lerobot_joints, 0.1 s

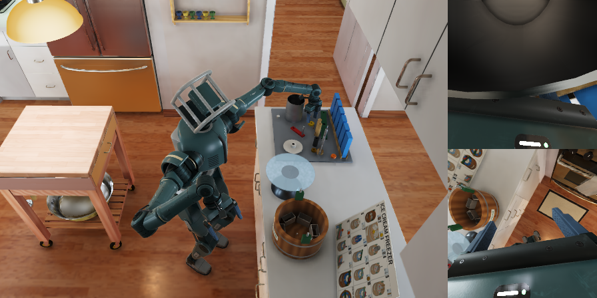R joints 130 77 -84 110 -80 107 -125, 390 -380 372, 42 0 -91, -32 -94 -15, 110. L joints 107 80 -125 48 109 -75 126, 371 708 59, 10 -3 -99, 32 95 1, 54. Torso joints 452. Base. Camera 719 -960 1507, -35 59 -73, 86 51 0
{"right_j1.pos": 129.6, "right_j2.pos": 76.7, "right_j3.pos": -84.4, "right_j4.pos": 109.6, "right_j5.pos": -79.8, "right_j6.pos": 107.4, "right_j7.pos": -124.8, "right_grip.pos": 100, "left_j1.pos": 106.6, "left_j2.pos": 80.5, "left_j3.pos": -124.6, "left_j4.pos": 48.5, "left_j5.pos": 109.1, "left_j6.pos": -74.5, "left_j7.pos": 125.7, "left_grip.pos": 49, "t1.pos": 451.8, "forward.pos": 0.0, "left.pos": 0.0, "turn_left.pos": 0.0}

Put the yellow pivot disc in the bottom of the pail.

{"right_j1.pos": 129.6, "right_j2.pos": 76.7, "right_j3.pos": -84.4, "right_j4.pos": 109.6, "right_j5.pos": -79.8, "right_j6.pos": 107.5, "right_j7.pos": -124.8, "right_grip.pos": 100, "left_j1.pos": 106.2, "left_j2.pos": 80.3, "left_j3.pos": -124.6, "left_j4.pos": 48.4, "left_j5.pos": 109.4, "left_j6.pos": -74.3, "left_j7.pos": 125.6, "left_grip.pos": 49, "t1.pos": 451.7, "forward.pos": 0.0, "left.pos": 0.0, "turn_left.pos": 0.0}
